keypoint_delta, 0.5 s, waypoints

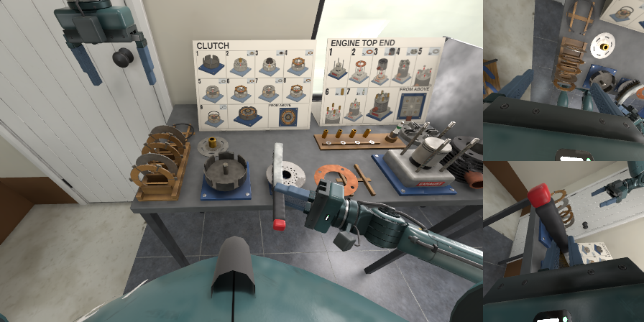R 87 359 250, -91 2 41, 5 -99 15, 17. L -258 168 417, 0 100 0, 100 0 3, 110. Base. Camera 434, 0 72 70, 100 0 0

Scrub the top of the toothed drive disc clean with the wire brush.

R514502486501488503499522500 L500500500 B500500500
